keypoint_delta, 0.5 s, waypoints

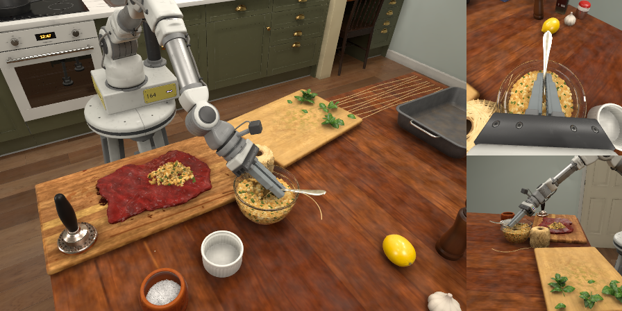R 118 553 546, 74 61 -29, -36 0 -93, 5. Camera 641, 1 64 77, 100 -2 0

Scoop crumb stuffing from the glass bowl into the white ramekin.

R522458490462540510466540520
